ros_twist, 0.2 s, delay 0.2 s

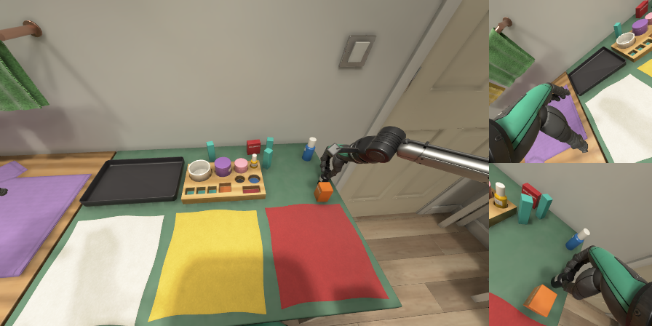R 532 -327 847, -1 1 -100, 100 1 -1, 13, tips 15 32 124, 24 59 125, 6 61 125, -10 41 58, -21 41 52. L 330 432 1010, -1 1 -100, -100 0 1, 96, tips 15 12 123, 21 -106 124, 4 -106 125, -13 -107 122, -28 -104 102. Base. Head -5 36. Camera 149 -8 1282, 71 -7 -70, -9 -100 1

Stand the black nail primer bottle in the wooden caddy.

right_twist: {linear: {x: 0.000, y: 0.001, z: 0.079}, angular: {x: 0.00, y: 0.00, z: 0.00}}
right_gripper: {position: 0.000}
right_thumb: {thumb_x: 0.000, thumb_y: 0.000, thumb_z: 0.000}
right_index: {index_x: 0.000, index_y: 0.000, index_z: 0.000}
right_middle: {middle_x: 0.000, middle_y: 0.000, middle_z: 0.000}
right_ring: {ring_x: 0.000, ring_y: 0.000, ring_z: 0.000}
right_little: {little_x: -0.002, little_y: 0.006, little_z: -0.006}
left_twist: {linear: {x: 0.000, y: 0.000, z: 0.000}, angular: {x: 0.00, y: 0.00, z: 0.00}}
left_gripper: {position: 0.096}
left_thumb: {thumb_x: 0.000, thumb_y: 0.000, thumb_z: 0.000}
left_index: {index_x: 0.000, index_y: 0.000, index_z: 0.000}
left_middle: {middle_x: 0.000, middle_y: 0.000, middle_z: 0.000}
left_ring: {ring_x: 0.000, ring_y: 0.000, ring_z: 0.000}
left_little: {little_x: 0.000, little_y: 0.000, little_z: 0.000}
cmd_vel: {linear: {x: 0.000, y: 0.000}, angular: {z: 0.00}}
head: {pan: 0.00, tilt: 0.00}
